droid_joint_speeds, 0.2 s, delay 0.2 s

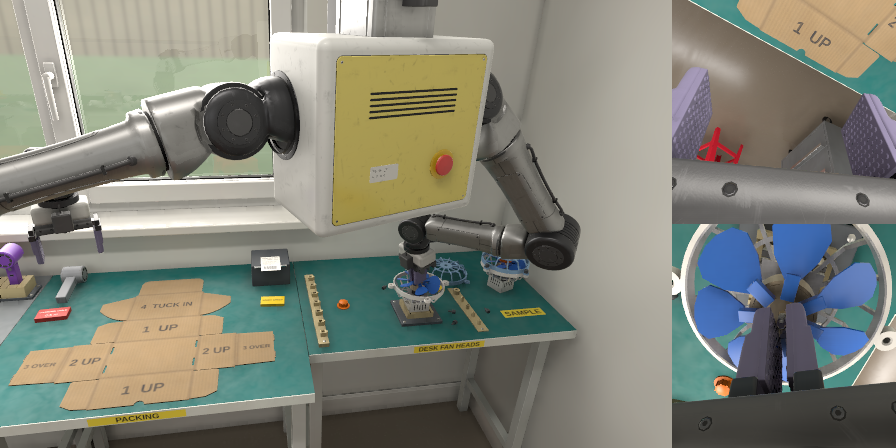R joints -26 35 -14 122 11 -89 116, 226 -333 886, 4 -21 -98, -100 -6 -3, 8. L joints -8 79 -6 117 74 -83 27, 360 480 1099, 0 0 -100, 0 -100 0, 94. Torso joints 543. Base. Camera -605 426 1540, 79 -46 -41, -49 -87 3

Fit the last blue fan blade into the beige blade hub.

[0.00, 0.00, 0.00, 0.00, 0.00, 0.00, 0.00, 0.76, 0.00, 0.00, 0.00, 0.00, 0.00, 0.00, 0.00, 0.00, 0.000, 0.000, 0.000, 0.00]
